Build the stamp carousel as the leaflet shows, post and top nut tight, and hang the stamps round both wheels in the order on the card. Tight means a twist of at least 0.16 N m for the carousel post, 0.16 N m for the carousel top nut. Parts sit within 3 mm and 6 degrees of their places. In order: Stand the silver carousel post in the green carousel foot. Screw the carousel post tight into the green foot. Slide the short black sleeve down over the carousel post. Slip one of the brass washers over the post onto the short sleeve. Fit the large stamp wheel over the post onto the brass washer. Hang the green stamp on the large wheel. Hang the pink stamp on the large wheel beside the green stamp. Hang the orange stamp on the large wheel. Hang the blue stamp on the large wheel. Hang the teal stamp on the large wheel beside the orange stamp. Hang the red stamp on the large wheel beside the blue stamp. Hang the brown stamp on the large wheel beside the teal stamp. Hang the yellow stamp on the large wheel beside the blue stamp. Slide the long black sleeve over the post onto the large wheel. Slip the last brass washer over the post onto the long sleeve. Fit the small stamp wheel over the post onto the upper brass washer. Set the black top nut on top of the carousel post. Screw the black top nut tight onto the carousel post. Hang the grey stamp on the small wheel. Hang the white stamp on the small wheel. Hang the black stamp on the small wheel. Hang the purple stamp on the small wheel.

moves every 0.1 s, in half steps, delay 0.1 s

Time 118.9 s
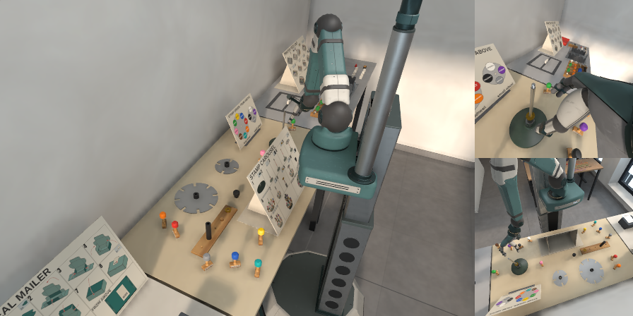C537 R570727642460590518545502589067t515506625i524587626m506590626e583597580

R426420424500480500500t500510500i500489500m500488500
R402446426498474500500t500503500i500495500m500493500
R386470430498468500500t500502500i500497500m500495500
R370490434500464500500t500503500i500498500m500496500
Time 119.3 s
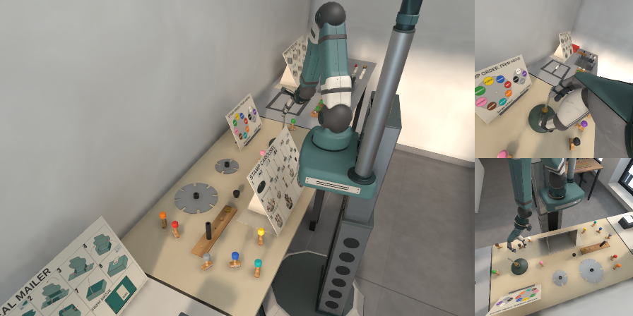C537 R553715627458590511529502596049t515514625i524577626m506579626e577586564

R364504434500462502500
R362516428500460502500t500501500i500498500
R366524420500460502500t501507499i500496499m500496499
R374532410500460502500t500502500i500501500m501500500
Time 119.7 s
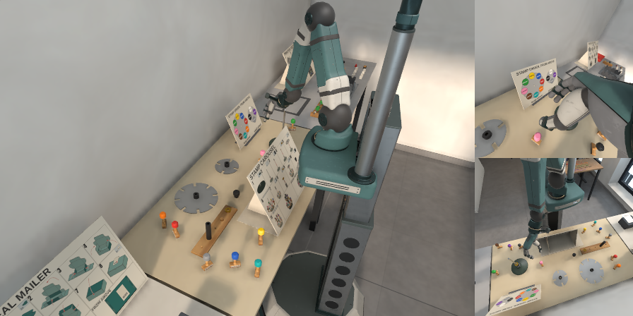C537 R525718611456590499499501600039t515519624i524573625m506574625e566587561

R382538402500460502500i500501500m500501500
R392546392500460502500m500502500
R398550388498462502500t500499500
R402556390498462502500
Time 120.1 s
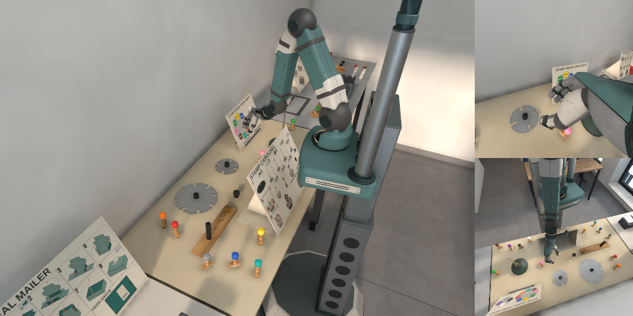C537 R507726593458590489476501597042t515518625i524575625m506576625e550593561

R402560394500464502500
R398568400500464502500
R394572408500466502500
R392578414498470502500
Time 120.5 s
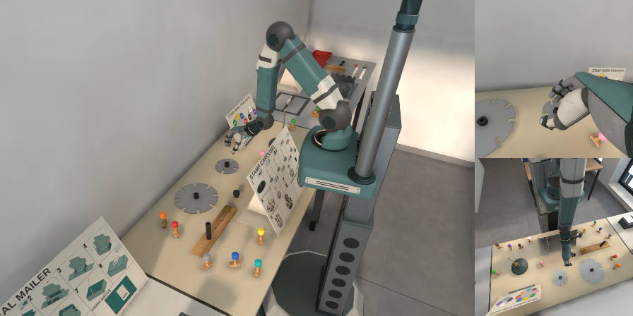C537 R487739574462590479452500588042t515518625i524575625m506576625e531605557

R392582420498472502500
R398590424500474502500
R408598430500476502500
R424598442500482502500
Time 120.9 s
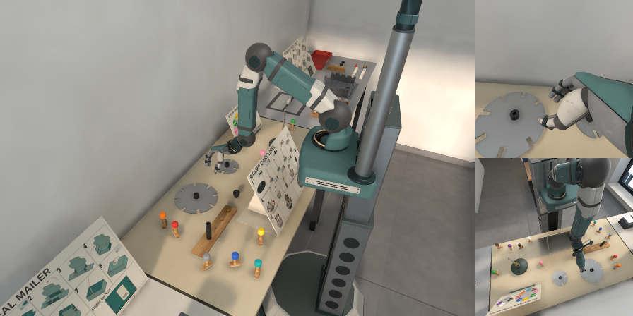C537 R467756559466590472437500578042t515518625i524575625m506576625e515623550

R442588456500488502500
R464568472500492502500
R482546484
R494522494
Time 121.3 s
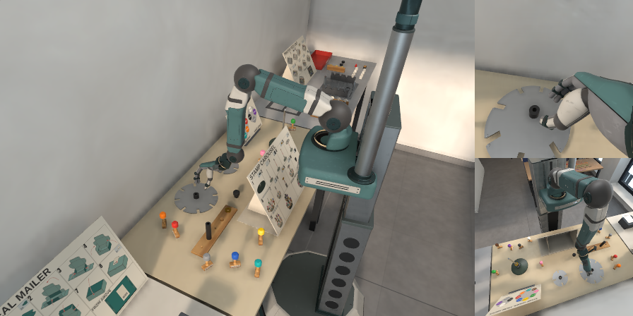C537 R459770553467589470432500574042t515518625i524575625m506576625e508637547

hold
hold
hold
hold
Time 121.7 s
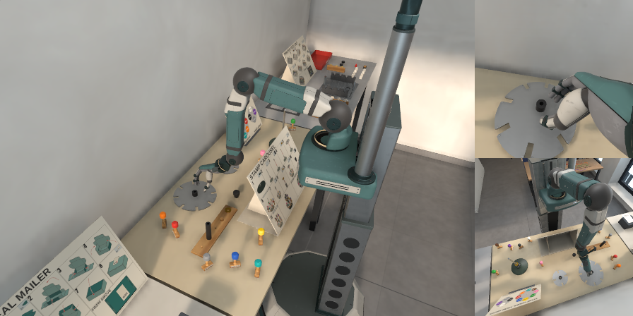C537 R459771553467589470432500574042t515518625i524575625m506576625e508638547

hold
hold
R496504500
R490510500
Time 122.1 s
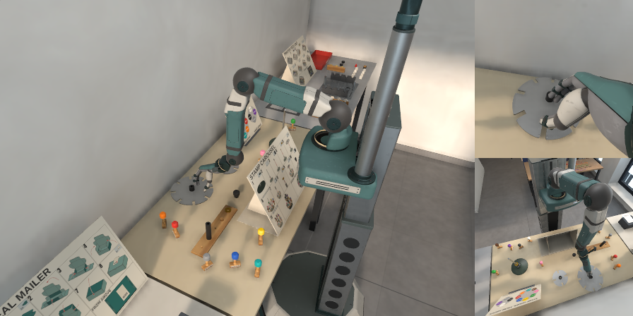C537 R458771553467589470432500574042t515518625i524575625m506576625e508639547

R484520496500498500500
R480528492500496500500
R478532486500496500500
R480530484500496500500t500506500i500495500m500495500
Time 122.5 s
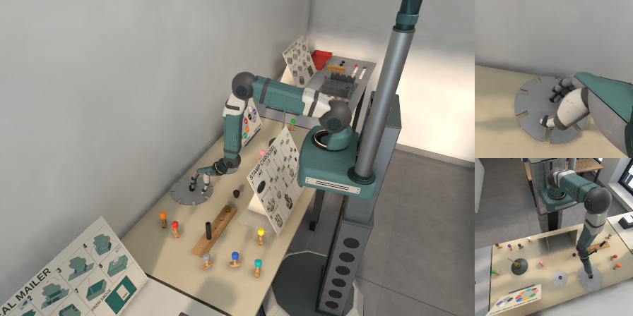C537 R455777551468589469431500572042t515518625i524575625m506574625e506644546

R486522488
R494520490500498498500t500506500i500495500m500496501
R492514492t500505500i500495500m500496501
Rt500505500i500495500m500496501
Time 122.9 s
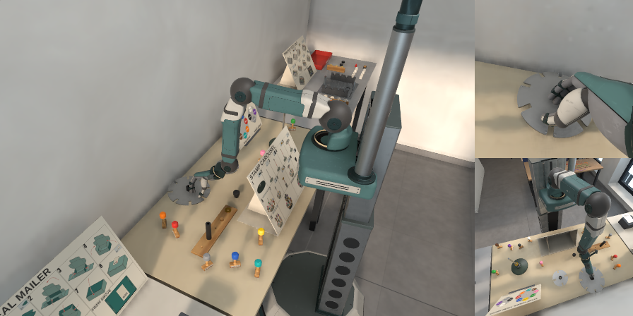C537 R453779550468589469430500571029t515525625i524569625m506568625e505647545

Rt500505500i500495500m500496501
Rt500505500i500495500m500496500
Rt500505500i500495500m500495500
Rt500505500i500495500m500496500
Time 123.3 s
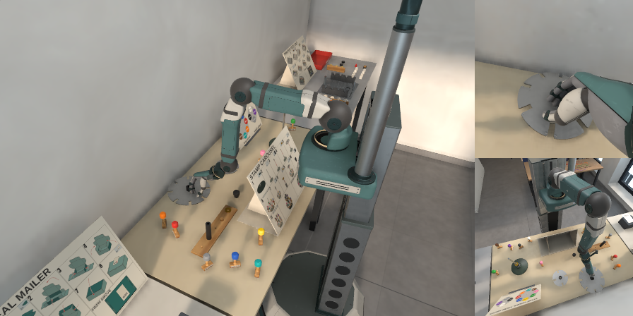C537 R452779550468589469430500571017t515531625i524563625m507563625e505647545

Rt500505500i500495500m500496501
Rt500505500i500495500m500496501
Rt500506500i500494500m500496501
Rt500506500i500494500m500495500
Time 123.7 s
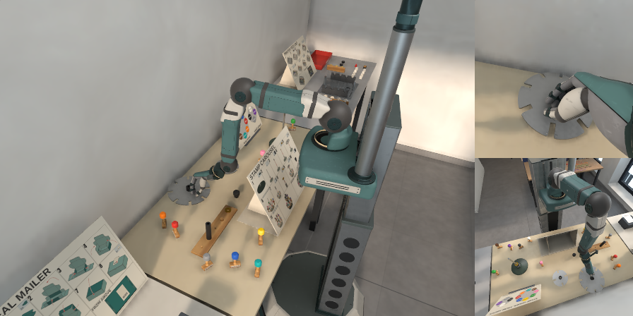C537 R452779550468589469430500571004t516538625i524555626m507558625e505647545

Rt500506500i500494500m500494500
Rm500494500
Rt500502499i499498499m499500500
Rt500509497i498495498m499497499
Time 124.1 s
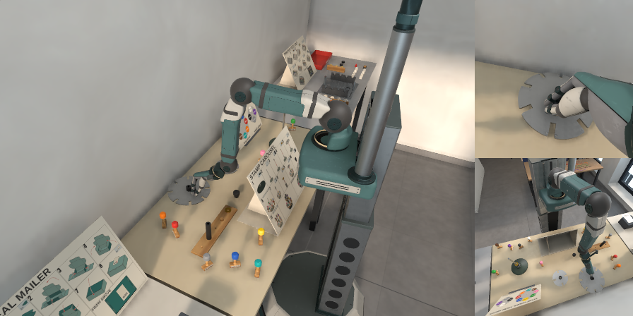C537 R452779550468589469430500571000t515541625i524551626m507553625e505647545

Rt501517493i497492496m499493496
Rt501510496i499495498m500496498
Rt501504499i500497499m500499500
Rt501496500i501504500m500505501
Rt500484501i501514501m500514501
Rt501481501i500522501m500517501
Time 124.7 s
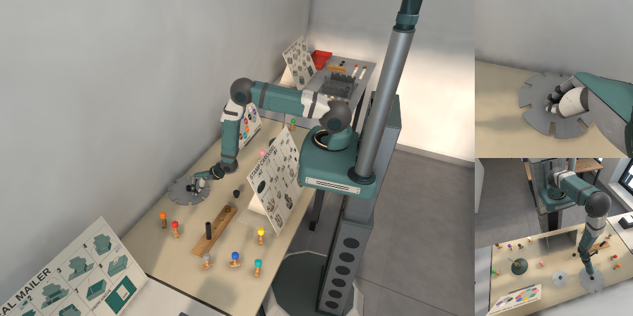C537 R452780549468589468430500571000t515542624i524553625m506553624e505647544

Rt500478500i500520500m500522501
Ri499512499m500519501
Rm500516501
Rm500515502
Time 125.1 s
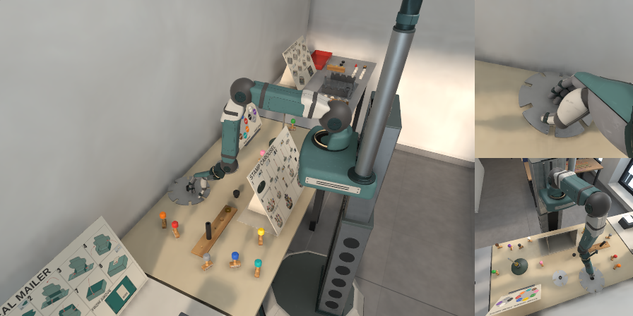C537 R453780549468589468430500571038t515519624i524575625m506570623e505647545

Rt500499500m500514502
Rm500515502
Rm500515503
Rm500515503
Rm500516503
hold
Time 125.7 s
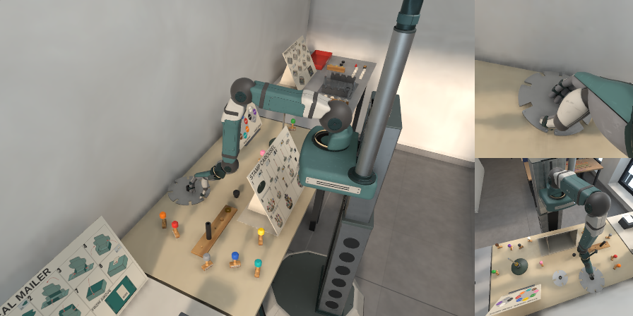C537 R454780550468589469430500571042t515518624i524576625m506573624e505647545

Rm500516503
Rm500517503
R496498502
R498492504m501517503
R504484508500502500500m501515502
R508472512500504500500
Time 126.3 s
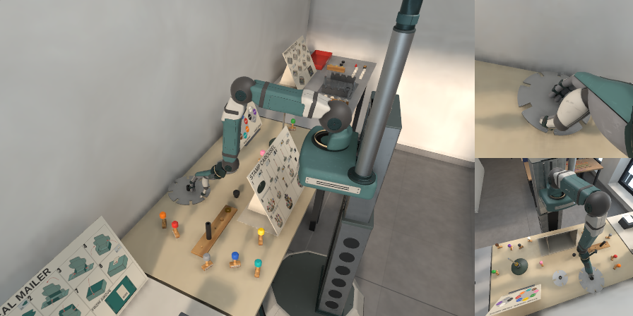C537 R455778551468590469430500572046t515518624i524576625m506581627e506646545

R510466516500504500500m501510500
R514470514500504500500m501500500
R512478512500504500500m500490499
R508486508m500487498
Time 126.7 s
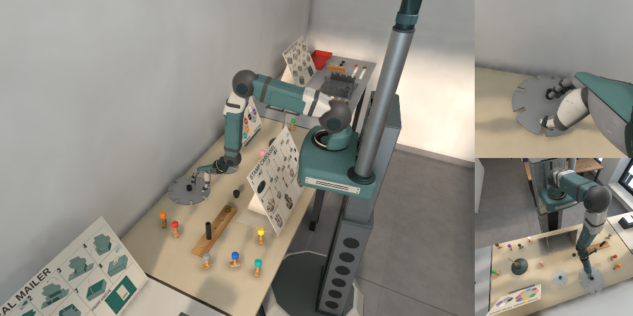C537 R457772554467589470433500574048t515518624i524576625m507586627e507640547

R504494504m499490498
hold
hold
Rm500499500
hold
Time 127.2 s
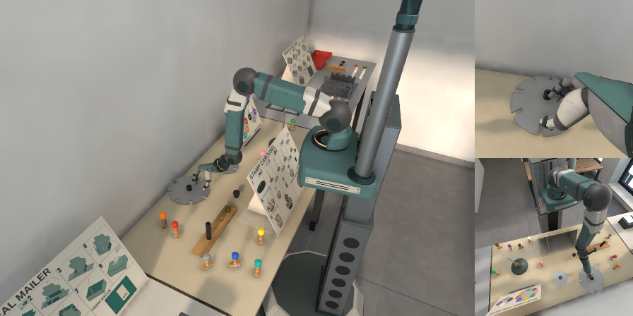C537 R457771554467589470433500574043t515518624i524576625m506576625e508639548

hold
R498496502
R496492506500502500500
R488490518500504500500
R478492530500506500500
R470498540500506500500
